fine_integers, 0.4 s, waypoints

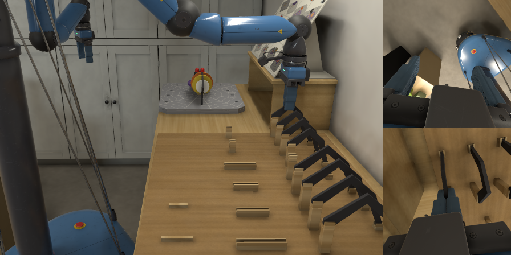R 581 -492 110, -1 0 -100, -54 -84 0, 5. L 270 420 126, 0 1 -100, 0 -100 -1, 94. Base. Camera -236 -1205 470, 51 77 -38, 84 -55 1
58139,-49203,10983,30110,-8866,-102,526,27039,41987,12619,-31352,20,-37,9400,0,0,0

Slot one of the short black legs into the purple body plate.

57199,-48571,17301,30112,-8865,-105,0,27019,41995,12622,-31354,20,-40,9400,-3,-3,-1
